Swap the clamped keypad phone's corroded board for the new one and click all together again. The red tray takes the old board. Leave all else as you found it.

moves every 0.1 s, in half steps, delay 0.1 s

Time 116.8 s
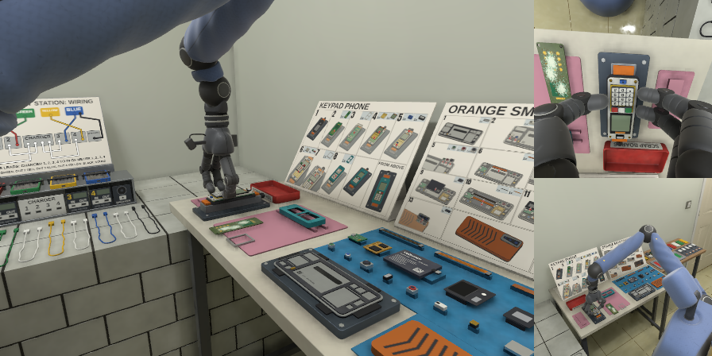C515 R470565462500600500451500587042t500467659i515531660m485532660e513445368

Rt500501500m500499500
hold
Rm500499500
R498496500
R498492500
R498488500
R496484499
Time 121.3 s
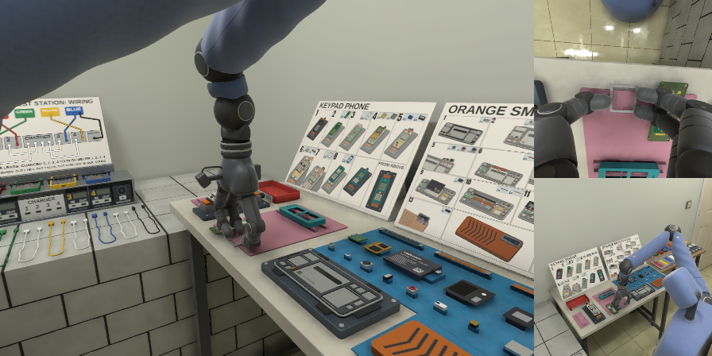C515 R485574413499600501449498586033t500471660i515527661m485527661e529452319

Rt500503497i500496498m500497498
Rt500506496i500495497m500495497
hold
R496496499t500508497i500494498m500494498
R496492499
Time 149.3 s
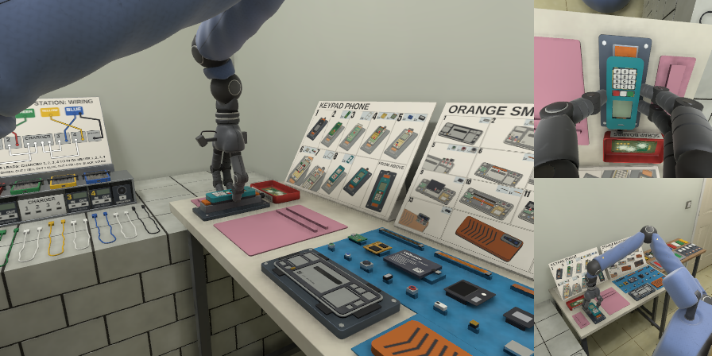C515 R476563465499600502450497587045t500465676i515533677m485533678e515447366

hold
hold
R498498500
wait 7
Rt500521494i500484496m500483496
Rt500506499i500495499m500495499
Rt500499500i500501500m500501500
R498498500t500498500i500502500m500502500
Rt500497500i500503500m500503500
Rt500496500i500504500m500505500
Rt500491500i500508500m500508500
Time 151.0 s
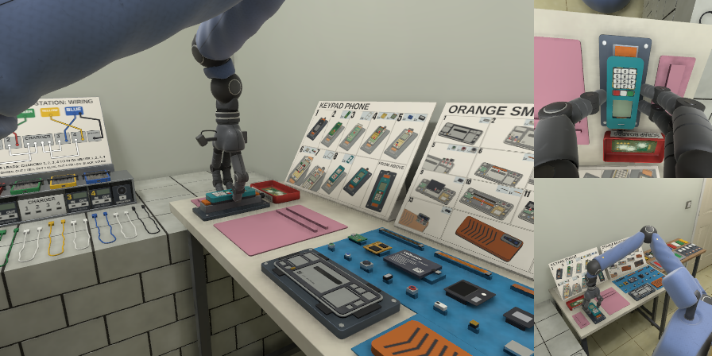C515 R476563465499600502450497587052t500462676i515536678m485536678e515447366

Rt500493500
Rt500496500i500505500
hold
hold
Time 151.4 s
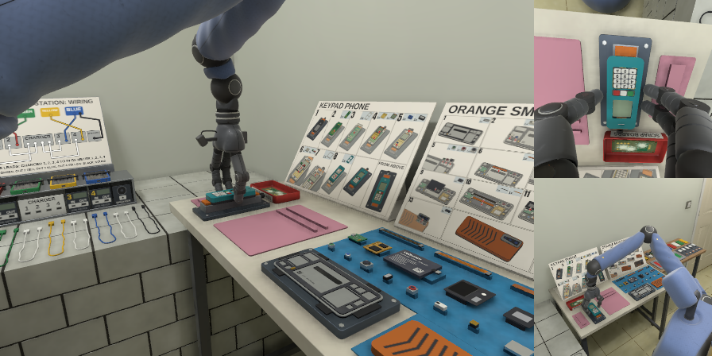C515 R476563465499600502450497587065t500455676i515543678m485543678e515447366

R496494501
R496490501
R498484500
R498476498
R496464499
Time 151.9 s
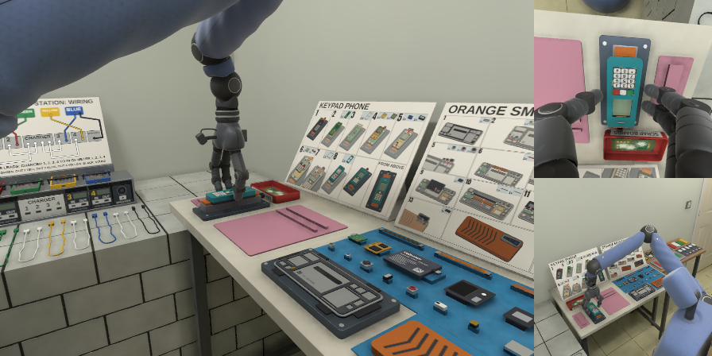C515 R476560465499600502450497587066t500455676i515543678m485543678e515446365

R496452499
R494434499e484464488
R489420496e475450483
R478416491e462428477
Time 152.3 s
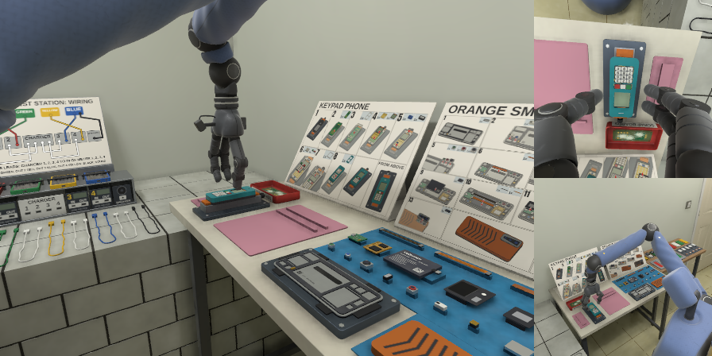C515 R475550465499600502450497587066t500455676i515543678m485544678e511438362

R474426486e462432477
R471446484
R474472486
hold
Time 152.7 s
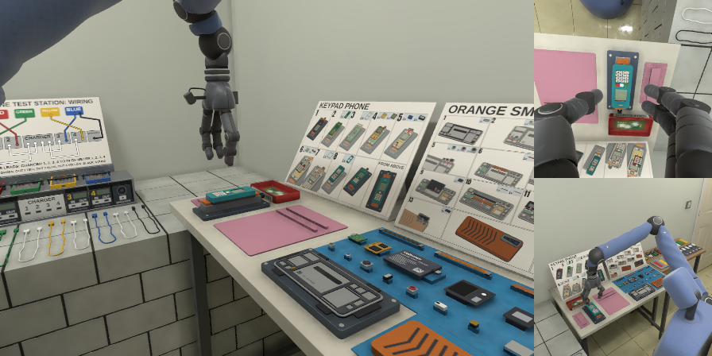C515 R470536462499600503450497587066t500455676i515543678m485544678e506428358

R494496499
hold
hold
hold
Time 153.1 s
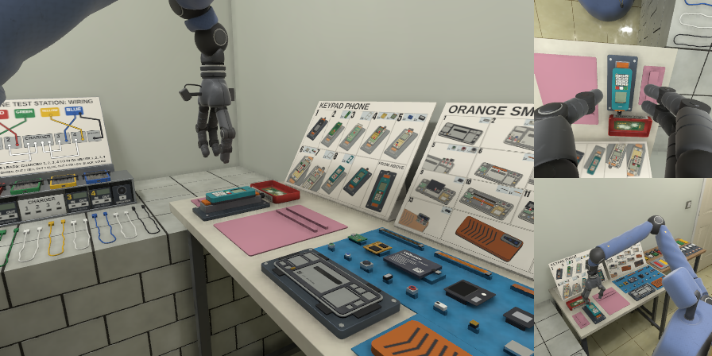C515 R469536461499600502450497587066t500455676i515543678m485544678e506427358

hold
hold
hold
hold
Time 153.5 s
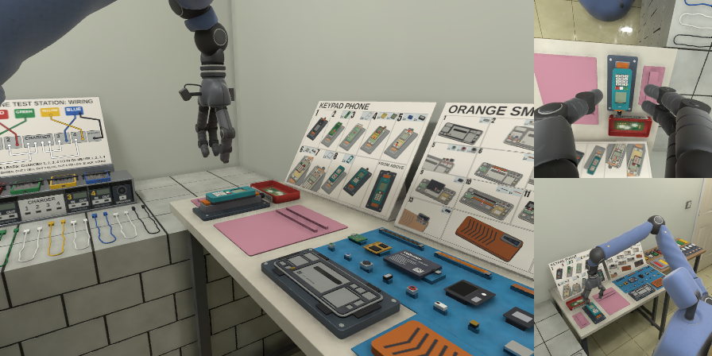C515 R469536461499600502450497587066t500455676i515543678m485544678e506427358

hold
hold
hold
hold
